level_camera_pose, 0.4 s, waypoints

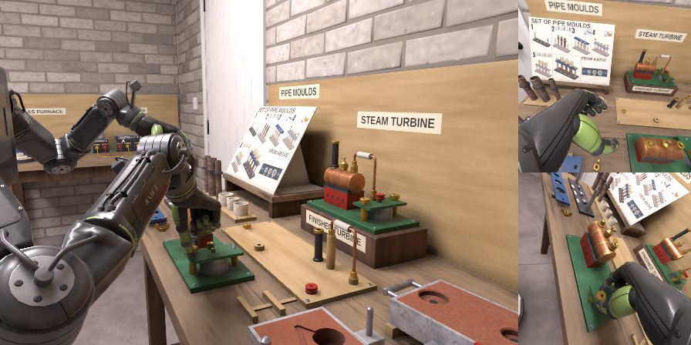R -133 275 706, 1 100 0, 34 0 94, 6, tips 11 31 125, 18 61 126, 7 44 70, -9 39 63, -21 41 57. L -222 138 1004, 45 77 -46, -71 0 -71, 62, tips 15 -8 124, 21 -85 125, 4 -86 126, -13 -86 122, -28 -88 109. Camera 1196, 0 18 98, 100 1 0
R467569426501600500534500594006t500500500i500500500m500500500r500500500l500500500 L445534501545577454429500429062t500500500i500500500m500500500r500500500l500500500

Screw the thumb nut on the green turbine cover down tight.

R467569426501600500534500594011t505496500i496505500m500500499 Lm500499500r500499500l500501500
